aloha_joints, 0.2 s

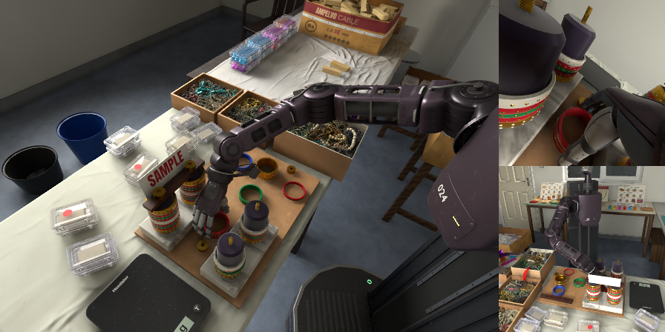R joints 66 32 -82 67 103 -49 -39, 560 -69 42, -11 8 -99, 45 89 2, 77, tips 13 -6 105, 18 84 105, 4 84 105, -11 85 102, -24 84 88. Torso joints 639. Base. Camera 497 326 693, -1 -68 -73, -99 -7 8
[1.153, 0.552, -1.438, 1.172, 1.798, -0.855, -0.679, 0.96, 0.013, -0.006, 0.105, 0.018, 0.084, 0.105, 0.004, 0.084, 0.105, -0.011, 0.085, 0.102, -0.024, 0.084, 0.088, 0.639, 0.000, 0.000, 0.000]

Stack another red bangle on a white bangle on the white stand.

[1.153, 0.553, -1.438, 1.173, 1.797, -0.853, -0.678, 0.92, 0.014, -0.001, 0.105, 0.018, 0.084, 0.105, 0.004, 0.080, 0.105, -0.011, 0.085, 0.102, -0.024, 0.084, 0.088, 0.639, 0.000, 0.000, 0.000]
